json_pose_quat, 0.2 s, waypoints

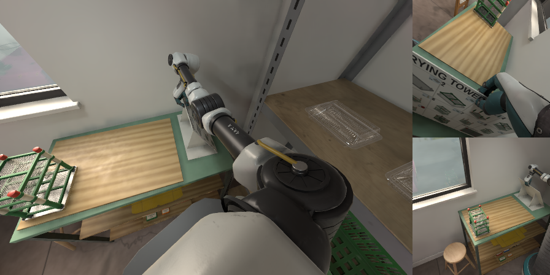R 607 -370 253, -11 -25 -96, 42 87 -27, 0, tips 14 41 124, 23 52 125, 5 53 126, -10 43 56, -22 42 51. Base. Head -40 52. Camera 52 -53 751, 47 -40 -79, -64 -77 0
{"arm": {"position": [0.607, -0.370, 0.253], "rotation": [0.024, -0.221, -0.966, 0.136], "gripper": 0.000, "thumb": [0.014, 0.041, 0.124], "index": [0.023, 0.052, 0.125], "middle": [0.005, 0.053, 0.126], "ring": [-0.010, 0.043, 0.056], "little": [-0.022, 0.042, 0.051]}, "base": [0.000, 0.000, 0.000], "head": [-0.699, 0.899]}

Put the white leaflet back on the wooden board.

{"arm": {"position": [0.597, -0.393, 0.266], "rotation": [0.024, -0.221, -0.966, 0.135], "thumb": [0.018, 0.073, 0.107], "index": [0.020, 0.037, 0.118], "middle": [0.005, 0.035, 0.115]}}
